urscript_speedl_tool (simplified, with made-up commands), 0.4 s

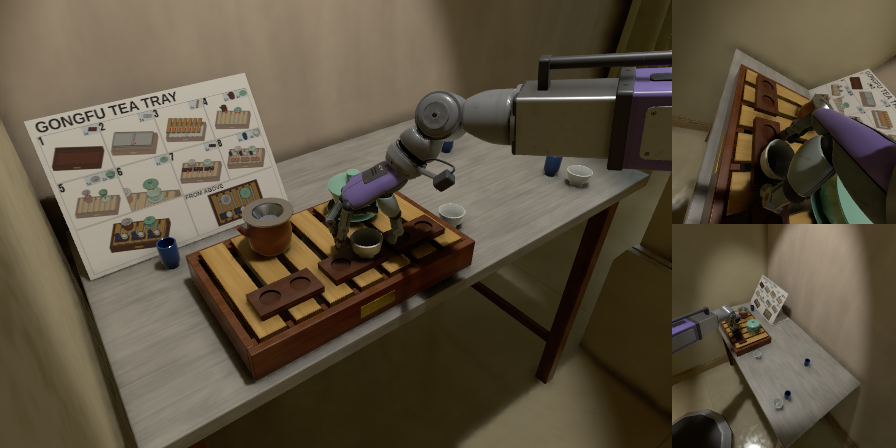R 32 465 613, -1 100 3, -100 -1 -7, 72, tips 15 3 122, 23 90 123, 7 90 123, -8 30 75, -18 31 68. Base. Camera 575, -2 58 82, 100 3 0

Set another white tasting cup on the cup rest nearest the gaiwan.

speedl(in_tool([-0.007, -0.008, -0.069, 0.00, 0.00, 0.00]), a=5)
rq_move(64)
set_thumb([0.000, 0.004, 0.000])
set_index([0.000, 0.000, 0.000])
set_middle([0.000, 0.000, 0.000])
set_ring([0.000, 0.002, 0.006])
set_little([-0.001, 0.002, 0.003])
set_base([0.000, 0.000, 0.000])
